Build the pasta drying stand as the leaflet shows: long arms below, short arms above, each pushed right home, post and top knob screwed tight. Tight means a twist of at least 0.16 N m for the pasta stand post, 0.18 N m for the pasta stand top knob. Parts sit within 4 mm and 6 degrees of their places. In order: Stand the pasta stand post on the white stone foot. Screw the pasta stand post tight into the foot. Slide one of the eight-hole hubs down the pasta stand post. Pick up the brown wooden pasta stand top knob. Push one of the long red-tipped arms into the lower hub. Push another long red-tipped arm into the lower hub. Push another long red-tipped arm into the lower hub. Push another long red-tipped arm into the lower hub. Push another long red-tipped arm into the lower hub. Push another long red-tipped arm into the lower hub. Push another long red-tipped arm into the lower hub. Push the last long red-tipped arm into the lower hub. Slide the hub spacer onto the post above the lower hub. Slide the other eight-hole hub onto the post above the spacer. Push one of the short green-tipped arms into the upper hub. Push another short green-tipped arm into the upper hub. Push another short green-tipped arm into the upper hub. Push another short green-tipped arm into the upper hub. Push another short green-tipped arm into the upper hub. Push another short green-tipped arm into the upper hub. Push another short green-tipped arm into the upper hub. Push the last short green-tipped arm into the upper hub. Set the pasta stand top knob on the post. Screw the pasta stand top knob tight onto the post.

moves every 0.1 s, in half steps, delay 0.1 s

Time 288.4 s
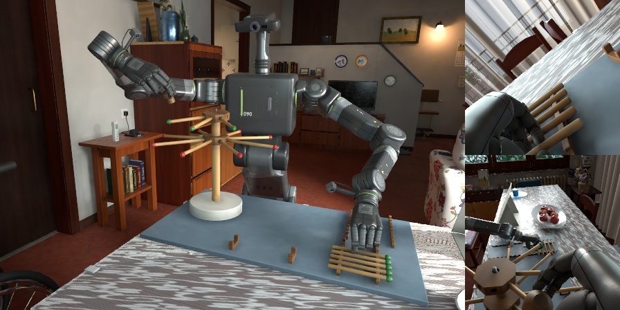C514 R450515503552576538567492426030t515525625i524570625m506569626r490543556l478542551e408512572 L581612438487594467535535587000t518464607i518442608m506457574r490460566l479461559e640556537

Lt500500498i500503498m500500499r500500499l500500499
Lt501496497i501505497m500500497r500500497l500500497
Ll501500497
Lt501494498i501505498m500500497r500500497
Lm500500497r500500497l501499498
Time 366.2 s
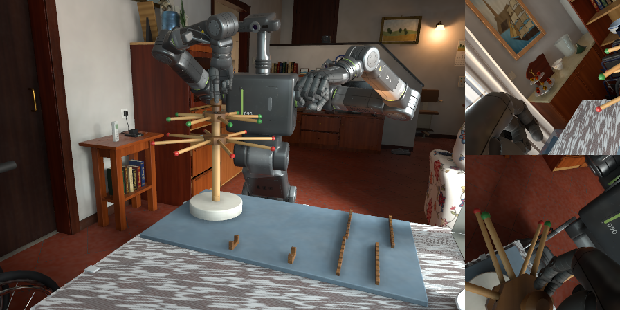C514 R488520510502597474491526596041t515519624i524574626m506575626r490540566l478539559e442478554 L549521466463591479579542544007t517469606i518437608m507457574r490460566l479461560e642522527

Rt500505500i500494500m500495500
hold
R500498504500502500500t500505500i500494500m500494500
Rt500505500i500499500m500499500
R499500502500506500500t500504499i499497499m500498499
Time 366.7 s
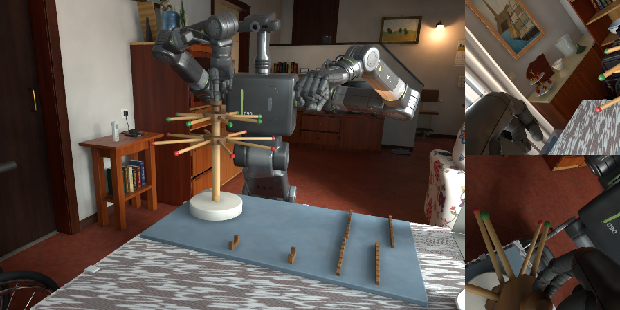C514 R488520510502597474492526596033t515522625i524570626m506571626r490540566l478539559e442478554 L549521466463591479579542544007t517469606i518437608m507457574r490460566l479461560e642522527

R499500502500512500500t501508498i499495498m500496498r500500498l500500498
R499500502500530500500t501511497i499492498m500494498r500500497l501500497
R501498503498552499500e492492509
R502498501498584499500r500500497l501501498
R502498501498608499500t502509499i499494499r500500497l501500498e476484527
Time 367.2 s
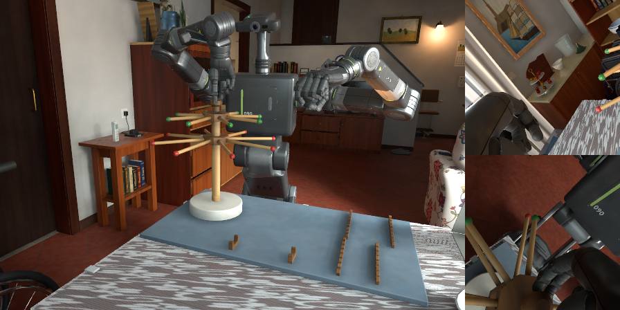C514 R488520510493597475524526593031t514524624i524569625m506570625r490540563l479540556e441477556 L549521466463591479579542544007t517469606i518437608m506457574r490460566l479461560e642522527

R503498499500622500500t502507499i499495499m500496499l500500498
R503498499500626500500t502508499r500500497l500500498
R501498498498628499500t502509498i499494499m500495499l500500498
R499498497498626499500t501511498r500501497l500501498
R498498499498628499500i499493499l500501498e472466556
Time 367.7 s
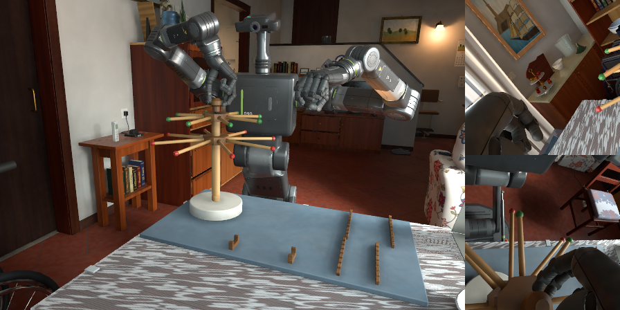C514 R488520510474596493593526526032t515523624i524569626m506570625r490540559l479540553e433474564 L549521466463591479579542544007t517469606i518437608m507457574r490460566l479461560e642522527

R497498498498628499500r500501498
R497498498498628499500m500495498l500501499e500444564
R497498498498628499500t502511498r499501499l500501499
R496498500500628500500t502509498i499494498e542424565
R493498500500624500500t502511498r499501499
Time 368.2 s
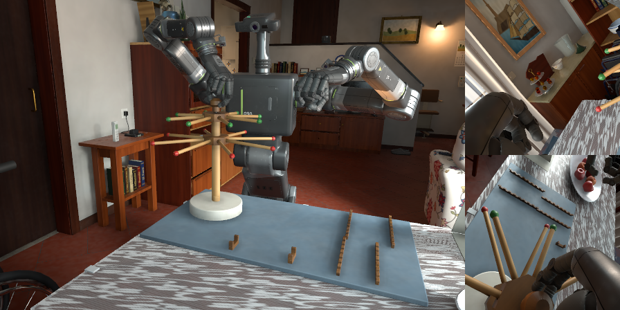C514 R488520510482597519567526431031t514523624i525569626m506570625r490542557l478542551e434460579 L549521466463591479579542544007t517469606i518437608m507457574r490460566l479461560e642522527

R493498500499622502500t502508499i499495499m500497500r500501499e558440544
R493498503499618502500t502510498m500496499e541466521
R493498503500620500500t502508498e523486501
R493500503500620500500t502510498i498494499e512502481
R495500504500622500500t502509498e506514464
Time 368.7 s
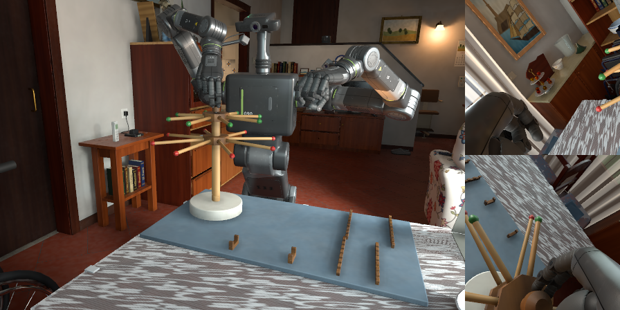C514 R488520510507596525477526406032t515523624i524570626m506570625r490543556l478542551e442453583 L549521466463591479579542544007t517469606i518437608m507457574r490460566l479461560e642522527

R494498506500626500500t502508499m500496499e506526449
R494498506500628500500t502509498e523516453
R496500507500628500500t502510498i499493498m500495499e538510455
R497498508502628501500t501512498e543506459
R499498509502628501500e540512456
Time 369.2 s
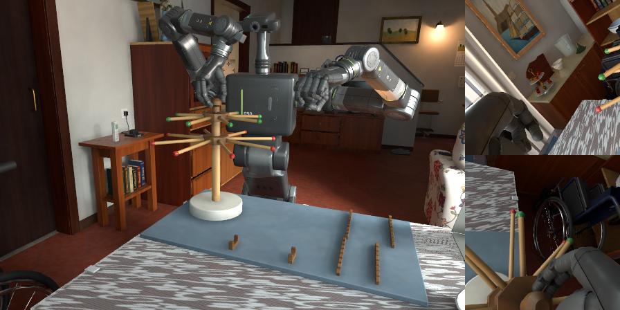C514 R487521510525597507407526474031t515523624i524569625m506570625r490543556l478542551e448456573 L549521466463591479579542544007t517469606i518437608m506457574r490460566l479461560e642522527

R499500509500626500500e543506466
R500500507500624500500e546500477
R498498506500592500500
R500498504500546500500
Rt502510498
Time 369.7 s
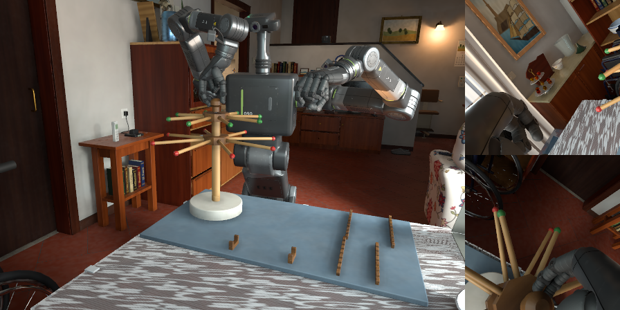C514 R488521510521597486418525552031t515523624i524569625m506570625r490543556l478542551e456456568 L549521466463591479579542544007t517469606i518437608m507457574r490460566l479461560e642522527

Rt502507498i499495499m500497499
hold
Rt501505499i500497499m500498499
Rt500502500i500499500m500499500
R499498502500498500500t500500501i500501500m500501500
R499498502500494500500t500499500i500502500m500502500
R499500502500486500500t500498500i500502500m500502500
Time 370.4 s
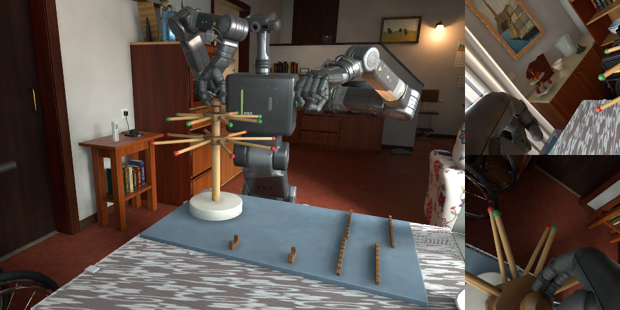C514 R488521510521597486418525551035t515522625i524571625m506571625r490543556l478542551e456457568 L549521466463591479579542544007t517469606i518437608m507457574r490460566l479461560e642522527

R497500501500468500500t500497500i500502500m500503500
R497498501501442498500t500497500i500503500m500503500
R496498500499410497500r500500501e464502515
R497498498498388499500r500497503l500499501
R498496499497376501500r500498506l501498505
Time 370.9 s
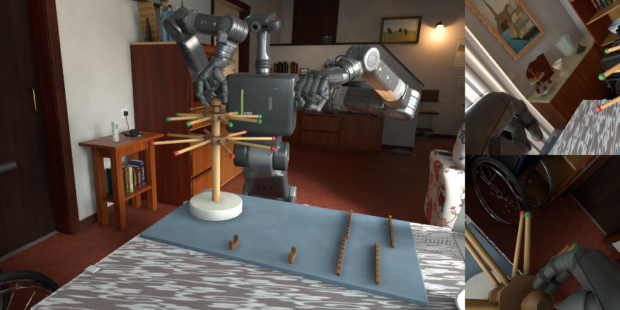C514 R487521510526597500403526499041t515519625i524574625m506575625r490542557l478542551e449457570 L549521466463591479579542544007t517469606i518437608m506457574r490460566l479461560e642522527

R501498498500374500500i499500500r500499504l500498504e435522516
R501498498500372500500r500500503l500500504
R501498498500372500500r500500502l500499504
R503498499500372500500r500500502l501499504e435544506
R503498502500372500500r500500502
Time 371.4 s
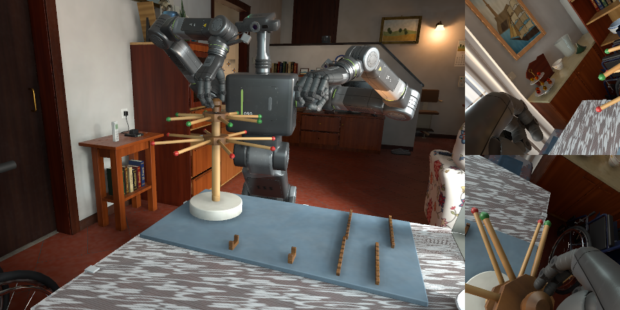C514 R488521509512596523454526415041t515518625i523574625m506575625r490540563l478539558e433466572 L549521466463591479579542544007t517469606i518437608m507457574r490460566l479461560e642522527

R505498503498372499500r500500502
R504498505498374499500r500500502e452560491
R502500504498374499500r500500502
R502498504500374500500e477554476
R501498506500372500500
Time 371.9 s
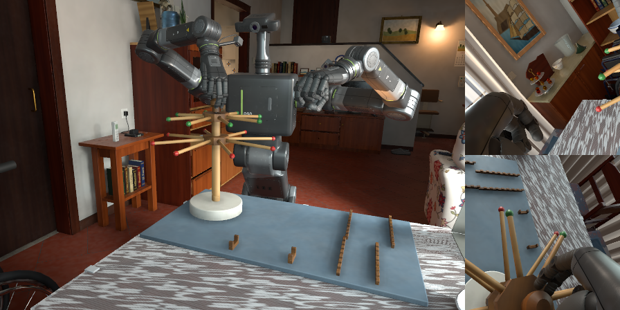C514 R488521510486597522552526419041t515518625i523574625m506575625r490540566l479539559e423480569 L549521466463591479579542544007t517469606i518437608m507457574r490460566l479461560e642522527

R500498507500372500500
R500500507500372500500e512548455
R500498507500372500500
R500498507500374500500e534528453
R499500509500372500500
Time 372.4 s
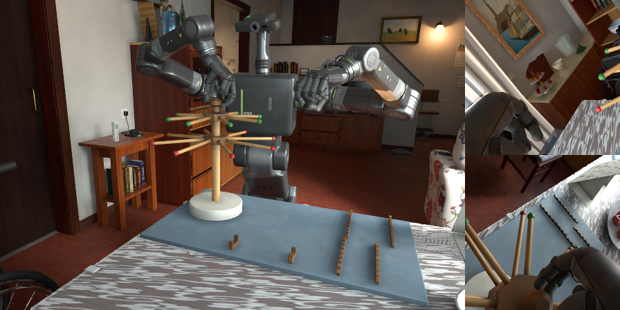C514 R488521510474596498596526507041t515518625i523574625m506575625r490540566l479539559e426490558 L549521466463591479579542544007t517469606i518437608m507457574r490460566l479461560e642522527

R497498508500372500500e545520455
R496498507500374500500e548504462
R494498506500372500500e550470477
R494500506499374502500e545446496
R494498506499372502500e548422509
